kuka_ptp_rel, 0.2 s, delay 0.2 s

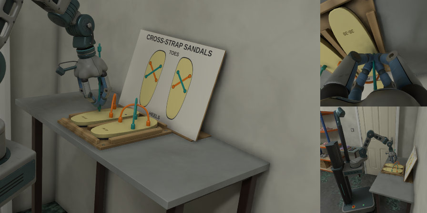R joints -38 49 22 106 12 38 -16, 604 -40 69, 18 -21 -96, 98 -6 20, 7, tips 0 -12 158, 13 0 158, 0 14 158, -13 0 158. Torso joints 530. Base. Camera -614 -606 490, 92 26 -30, 30 -95 10

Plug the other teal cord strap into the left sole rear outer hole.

GRIP(0.0)
SET_ring({ring_x 2.0, ring_y 0.0, ring_z -1.4})
